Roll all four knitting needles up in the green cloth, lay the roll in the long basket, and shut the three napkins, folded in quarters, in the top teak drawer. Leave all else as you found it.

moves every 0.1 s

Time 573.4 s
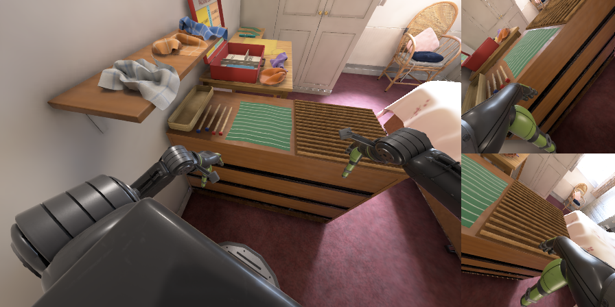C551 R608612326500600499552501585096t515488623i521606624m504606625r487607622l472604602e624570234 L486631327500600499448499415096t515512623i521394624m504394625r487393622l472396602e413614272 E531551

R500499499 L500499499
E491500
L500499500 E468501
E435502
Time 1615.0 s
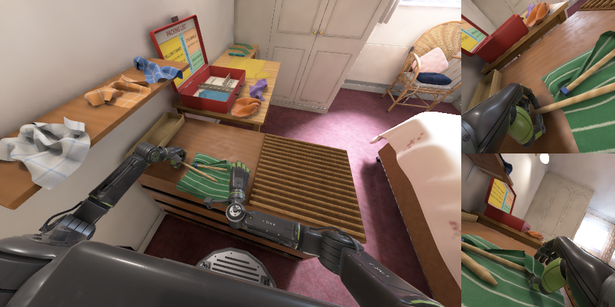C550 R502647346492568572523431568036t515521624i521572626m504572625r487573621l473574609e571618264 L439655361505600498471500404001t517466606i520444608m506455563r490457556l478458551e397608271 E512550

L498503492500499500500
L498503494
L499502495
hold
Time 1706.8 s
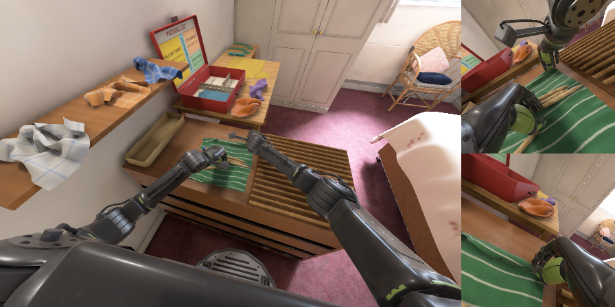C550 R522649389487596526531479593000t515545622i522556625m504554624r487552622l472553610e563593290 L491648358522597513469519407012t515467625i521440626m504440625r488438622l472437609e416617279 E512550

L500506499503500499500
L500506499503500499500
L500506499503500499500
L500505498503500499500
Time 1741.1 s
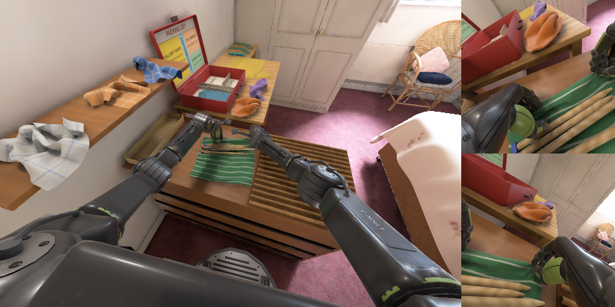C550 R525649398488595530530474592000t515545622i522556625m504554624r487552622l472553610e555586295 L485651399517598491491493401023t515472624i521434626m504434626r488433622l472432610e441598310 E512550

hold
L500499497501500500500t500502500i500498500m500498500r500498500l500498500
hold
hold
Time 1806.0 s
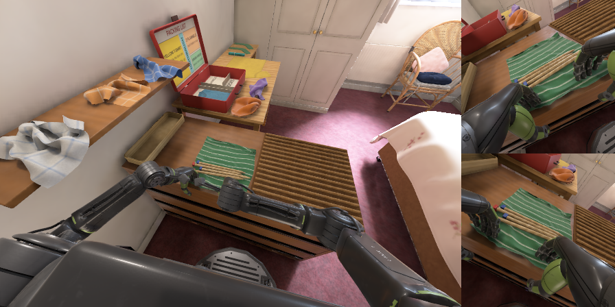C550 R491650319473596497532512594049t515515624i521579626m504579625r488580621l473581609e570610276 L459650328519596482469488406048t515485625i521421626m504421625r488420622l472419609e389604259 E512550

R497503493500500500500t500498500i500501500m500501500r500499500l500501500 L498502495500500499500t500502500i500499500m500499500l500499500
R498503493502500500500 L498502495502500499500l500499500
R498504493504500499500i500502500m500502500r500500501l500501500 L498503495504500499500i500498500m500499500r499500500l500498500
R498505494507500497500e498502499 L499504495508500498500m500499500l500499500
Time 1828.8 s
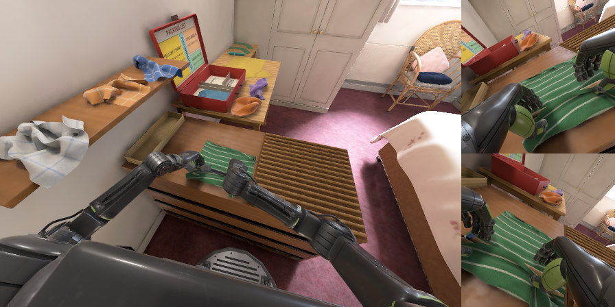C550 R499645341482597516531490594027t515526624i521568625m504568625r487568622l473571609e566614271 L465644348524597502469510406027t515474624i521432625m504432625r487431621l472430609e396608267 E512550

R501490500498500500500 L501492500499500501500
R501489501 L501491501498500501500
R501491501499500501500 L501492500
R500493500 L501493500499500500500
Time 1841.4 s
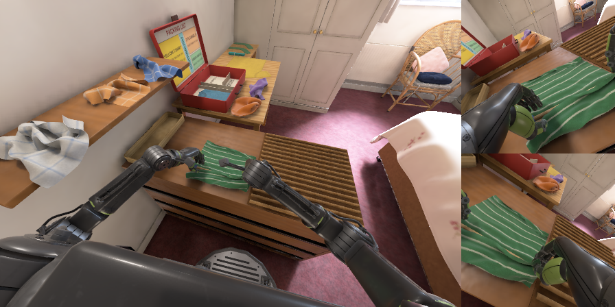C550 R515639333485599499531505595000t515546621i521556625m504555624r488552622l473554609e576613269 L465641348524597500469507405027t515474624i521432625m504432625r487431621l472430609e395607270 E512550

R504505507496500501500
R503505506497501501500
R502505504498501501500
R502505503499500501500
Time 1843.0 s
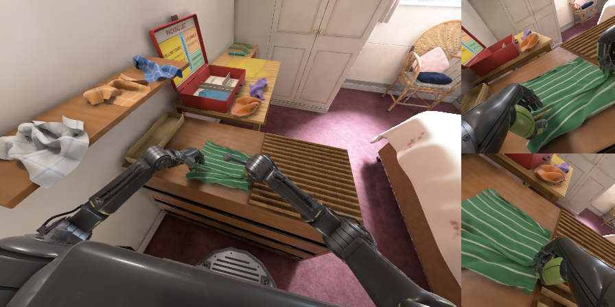C550 R517645337483598492531513594000t515546621i521556625m504555624r488552622l473554609e575612270 L465641348524597500469507405027t515474624i521432625m504432625r487431621l472430609e395607269 E512550

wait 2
R501499500t502509497i499491497
R501499501501500500500t501501499i499496498m500501500r500503500l499503500
R501499501502500500500t500492502i499500500m500503501r500506500l499506500
R501500501502500499500t500487503i500504500m500506501r500508500l500506500
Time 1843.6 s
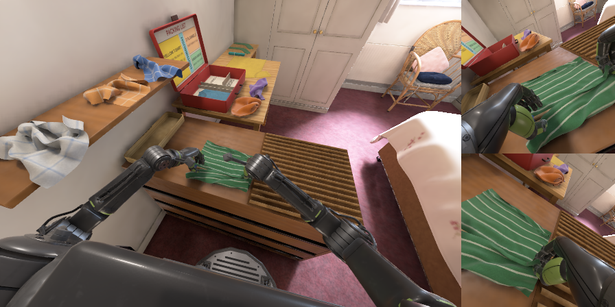C550 R517645337483598493532512594000t515544622i521556625m504556624r488555622l472557609e575612270 L465641348524597500469507405027t515474624i521432625m504432625r487431621l472430609e395607269 E512550

R501500501502500499500t500487503i500505500m500505501l500506500
R501499501503500499500t500491501i500506500m500505500r500506500l500506500
R502499501503500499500m500503500
R502499501503500499500t500496500i500504501m500504501r500504500l500505500
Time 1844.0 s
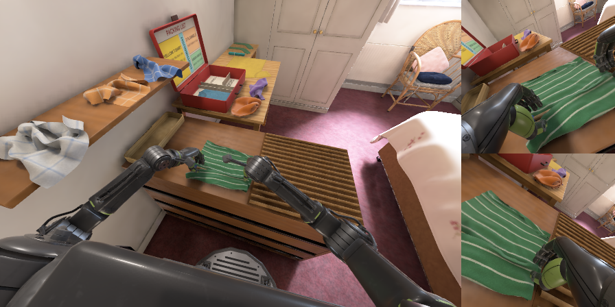C550 R517645338484599497532508595017t515531624i521563625m504563625r488563622l472565609e576613270 L465641348524597500469507405027t515474624i521432625m504432625r487431621l472430609e395607269 E512550

R502500501504500499500i500503500
R501500501504500499500m500502500r500502500
R501499501505500499500i500501500l500501500
R501499501506500498500t500499500i500501500m500501500r500502500l500501500
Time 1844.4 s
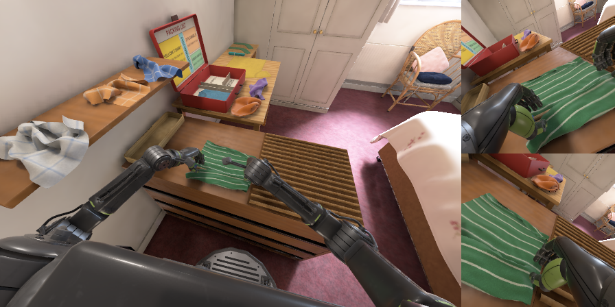C550 R517645340486599502532503595022t515528624i521565625m504565625r488566622l473568609e576613269 L465641348524597500469507405027t515474624i521432625m504432625r487431621l472430609e395607270 E512550

R501500500507500498500i500501500m500501500l500501500
R501500500507500498500t500498500i500502500m500502500l500502500
R501500501506500498500i500501500
R501499501504500499500i500501500r500501500
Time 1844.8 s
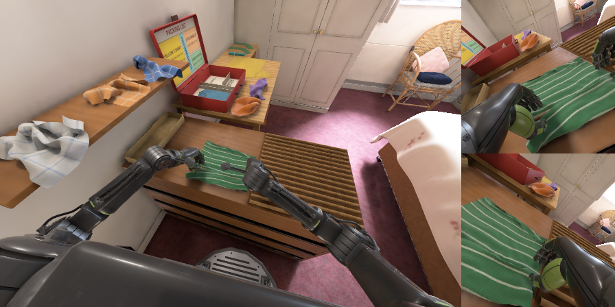C550 R518645341490599512532492594026t515527624i521567625m504567625r488567622l473570609e577614267 L465641348524597500469507405027t515474624i521432625m504432625r487431621l472430609e395607270 E512550

R501497501
R500495502
R500492502
R499490502500500501500
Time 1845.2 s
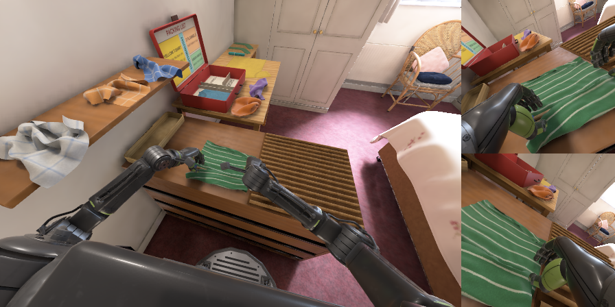C550 R518644342490599514532490594026t515526624i521568625m504568625r488568622l473570609e577614267 L465641348524597500469507405027t515474624i521432625m504432625r487431621l472430609e395607270 E512550

R498489502e501495507
R499489502500500501500t500499500i500501500m500501500l500501500e501495507
R500491501
R499492500499499501500
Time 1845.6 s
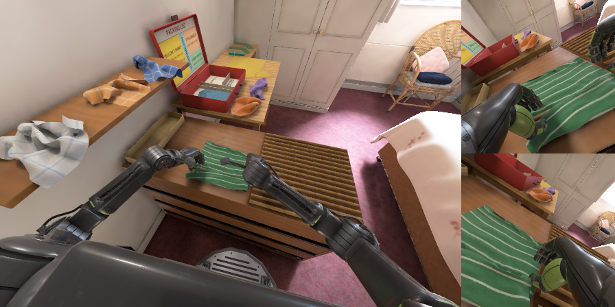C550 R517640343489598514532491594028t514526624i521568625m504568625r488568622l473571609e577612270 L465641348524597500469507405027t515474624i521432625m504432625r487431621l472430609e395607270 E512550

hold
hold
R501499500
hold
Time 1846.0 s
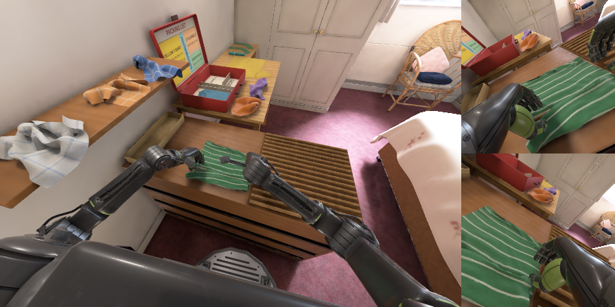C550 R517639343488598512531492595028t514526624i521568625m504568625r488568622l473571609e577612270 L465641348524597500469507405027t515474624i521432625m504432625r487431621l472430609e395607270 E512550

hold
hold
R501499503t501499500i500501500m500501500r500502500l500501500 L502498505500500501500t500502500i500499500m500498500r500499500l500498500
R501499507t501497500i500502500m500502500r500503500l500502500 L504498512t500503500i500497500m500497500r500498500l500497500
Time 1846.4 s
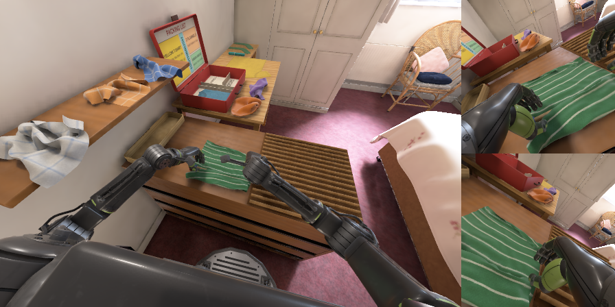C550 R517639344488598513531492595029t515525624i521569625m504569625r488569622l473572609e577612271 L466640350523597500469507405029t515475624i521431625m504431625r487430621l472429609e396607271 E512550

R501499510499501500500 L505497517499500501500
R502499511t500497500i500502500m500502500r500502500l500503500 L506497520499500502500t500503500i500497500m500498500r500498500l500498500
R502498513499500501500l500502500 L507496522500500502500
R501499514t500498500i500502500m500503500r500502500l500502500 L507496523500500502500t500503500i500498500m500498500r500498500l500498500
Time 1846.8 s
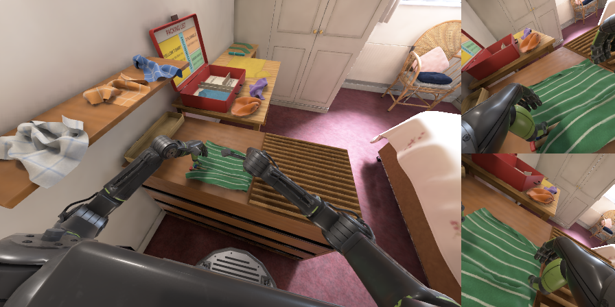C550 R517639350487599511532494595035t515522624i521571625m504571625r488572622l473574609e575610273 L468640359521598498468505405035t515478624i521428625m504428625r487428621l472426609e401608278 E512550

R501499514499500501500i500502500 L507496523l500498500
R502499514t500498500i500503500m500502500r500503500l500502500 L507497523500499502500t500502500i500498500m500498500r500497500l500497500
R502498514499500500500i500502500 L506497522
R501499513498500500500t500497500i500502500m500502500r500502499l500503500 L506498520500500502500t500502500i500498500m500498500l500498500
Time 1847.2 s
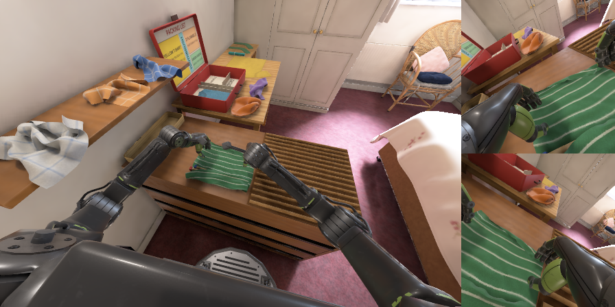C550 R518639356487599509532496595039t515520624i521574625m504574625r488575622l473576609e572608276 L470639369518598498469504405039t515480624i521426625m504426625r487425621l472423609e408607287 E512550

R501500513t500498500 L506499519500500502500r501499500
R501502513499500500500t500497500i500502500m500503500r500502500l500502500 L506501519500500502500t500502500i500498500m500498500r501498500l500498500
R501504514498500500500 L506504519499500503500
R501507515498500500500t500498500i500503500m500502500r500503500l500502500 L506507519499500503500t500502500i500498500m500498500r500498500l500498500
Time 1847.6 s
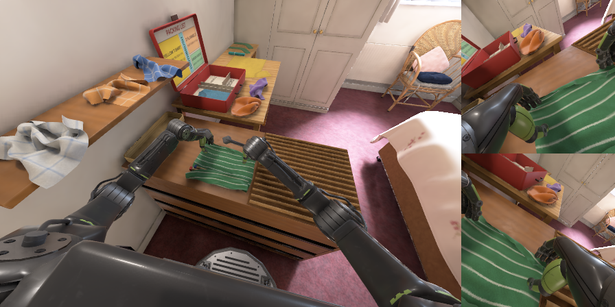C550 R518641362487599505531499595045t515517624i521576625m504577625r488577622l473579609e569605280 L473641378514599496468501405043t514482624i521424625m504424625r488423621l472421610e415606294 E512550

R501509514498500499500i500502500r500502500 L505508517499500503500
R501508512498500499500t500498500i500502500m500502500r500502500l500503500 L504508515t501502500i500498500m500498500r500498500l500498500
R501507508t500498500 L504508511500499502500
R501508505499500500500i500501500r500501500 L503508507500499502500
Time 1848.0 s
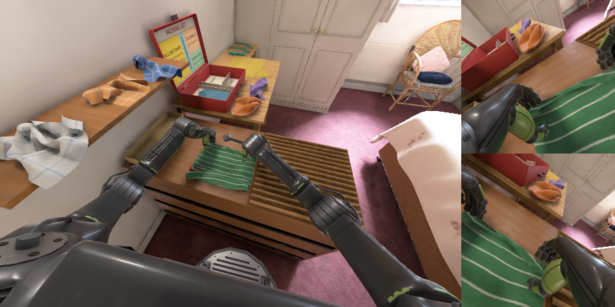C550 R518645367488599502531502595049t515515624i521579625m503579625r488579622l473582609e566603282 L474645384511599494469498405047t515484624i521422625m504422626r488421621l472419610e421605299 E512550

R501507502e498496503 L502506503500500501500
R501506501 L501506501
R502506500 L500506500
R501506500 L500507499
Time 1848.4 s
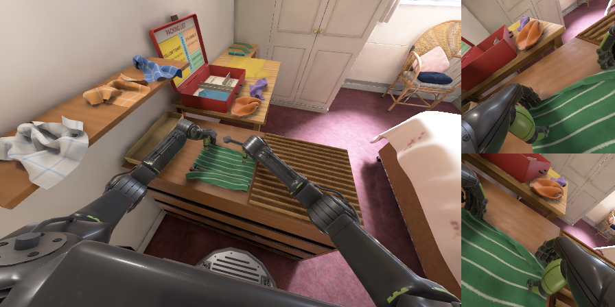C550 R518649368488599502531502595049t515515624i521579625m503579625r488580622l473582609e565603283 L474649385511599494469498405047t515484624i521422625m504422626r488421621l472419610e423605299 E512550

R500505500 L501505500500500500500
R500504499 L501505500
R501504499 L501503500
R501503499499501500500 L501502499
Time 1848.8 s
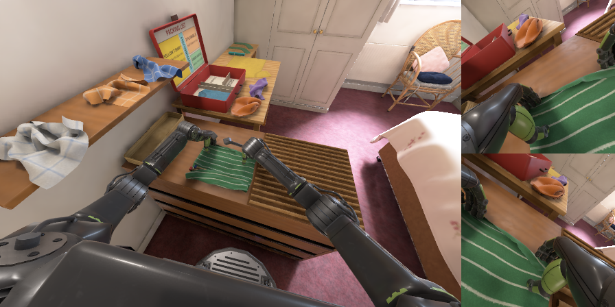C550 R518651368488599502531502595050t515515624i521579625m503579625r488580622l473582609e564603283 L474651385511599494469498405047t515484624i521422625m504422626r488421621l472419610e424606299 E512550

L501500499
R501500499500500500500
Rm501500500
hold
hold
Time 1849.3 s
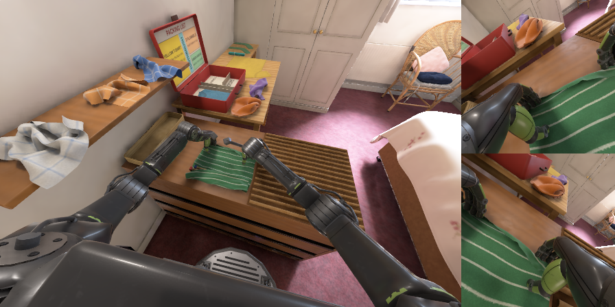C550 R518651368488599502532502595049t515515624i521579625m504579625r488580622l473582609e564603283 L475651385511599494469498405047t515484624i521422625m504422625r488421621l472419610e424606299 E512550

R500499499
Rt500501500i500499500r500496500l499495500 Lt500499500i500501500r500505500l501505500
R500500499501500500500m500499500r500499500l499499500 L500500498m500501500r500501500l501501500
R500500498502500500500m499500500r500496500l500496500 L500500497501500500500m500501500r500504500l500504500
R500500497t501506499i500497500m500499500r500496500l500496500 Lt500494500i500503500m500502500r500503500l500503500
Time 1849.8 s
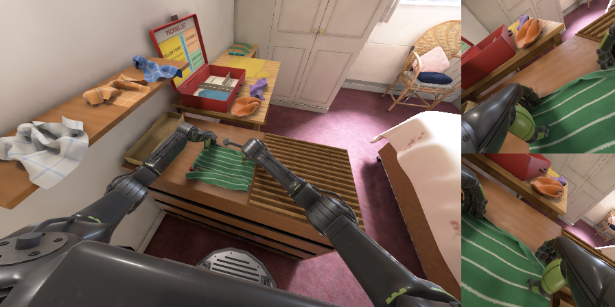C550 R518652368488599503532501595048t515516624i521578625m504579625r488576622l472578609e564604282 L475651385511599495469499405046t515483624i521423625m504422625r488425621l472423610e423606299 E512550

R500500497t501512499i500494500m500497500 L500500497t500488499i500506500m500503500r500504500
R500500497t501518497i500491499m500495499r500497500 Lt501483497i500509499m500506499l500502500
R500500497i500492499m500494500r500497500l500497500 L499500497t501482496i500510498m500508499r500503500l500504500
R500499497t499493501i500501500m500497500r500501500l500501500 L499500497t499507501i500499500m500502500r500499500l500499500
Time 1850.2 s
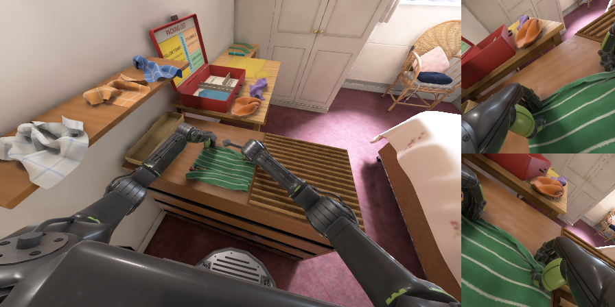C550 R518652367488599503532501595024t516533622i521569625m504574625r488572622l472574609e564604282 L474652384511599495469499405018t516464621i521433624m504429624r488429621l472427610e423606298 E512550

R500499497t499489503i500503501m500497501r500501500l501500500 L500499497t499512503i500496501m500501501r499500500l500500499
R500499497t499491502l500501500 L500499497i500496501
R499499497t500499500i500499500m500497500r500498500l500498500 L500499497499500500500t500503501m500499501r500503500l500503500
R499500497t501506499i500497500m500499500r500494500l500494500 L500500497t500493499i500503500m500501500r500505500l500505500
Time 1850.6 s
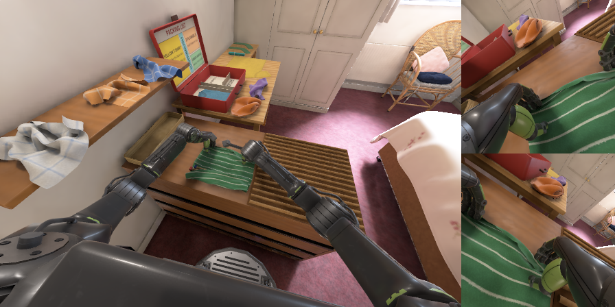C550 R517652366488599503532501595034t515523624i521572625m504572625r488572622l473574609e565605281 L474651384511599495469499405034t515477624i521429625m504427625r487430621l472428609e422607298 E512550

R499500497t501510498i500495499m500499499 L500500497t501485497i500507499m500503499
R500499496499500500500t501515497i500493499m500498500 L499500496t502480495i499510498m500506499r500503500
Rt501517495i499491498m500495499r500498500l500498500 Lt501485496i499509498m500506499r500502500l500502500
R500499497t501513496i499492498r500498500l500498500 L500499498t501491497i500506498m500505499r500503500l500503500
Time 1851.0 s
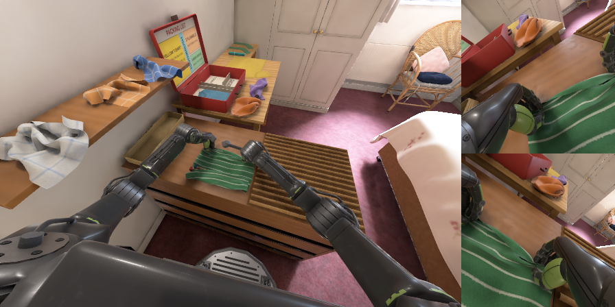C550 R517652365488599502532501595010t516540620i521562624m504568624r488567622l473569609e565605281 L474652383511599495469498405005t517457620i520440623m504433624r487434621l472432609e422607297 E512550

Rt501508498i500494499m500495500r500497500l500497500 L500499497t498514504i501496502m500502501r500500501l500500501
R500499498t500501501i500498500m500497500r500496500l500497500 Lr500499500l500499500
R500499498t499495503i500501501m500499501r500496500l500496500 L500498498499500501500t499512504i500497502m500501502r500501500l500501500
R500499497m500499500r500496500l500496500 L500499498t500498500m500499500r500504500l500504500
